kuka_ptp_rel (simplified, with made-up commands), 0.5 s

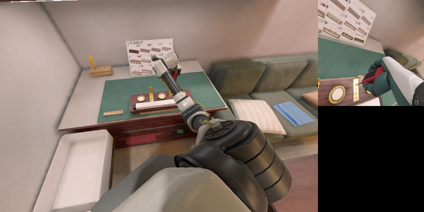R joints 28 30 86 -3 -93 51, 504 -511 205, 0 -1 -100, 48 -88 0, 34, tips 17 24 124, 21 72 125, 4 73 125, -13 71 121, -28 87 110. Torso joints 416. Base. Head -38 52. Camera 51 -48 712, 48 -38 -79, -61 -79 0

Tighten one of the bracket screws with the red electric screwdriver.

PTP_REL {A1 0.34, A2 -0.36, A3 -0.66, A4 -0.82, A5 -0.17, A6 0.74}
GRIP(19.1)
